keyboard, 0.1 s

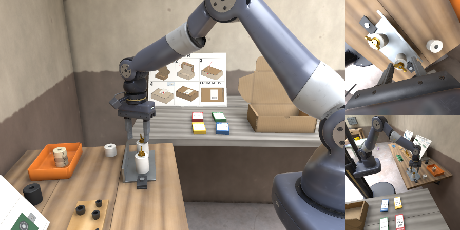R -118 366 773, -1 100 0, -93 0 36, 50. Base. Camera 1253, -1 35 94, 100 1 0

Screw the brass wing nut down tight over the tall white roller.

> d5 w3
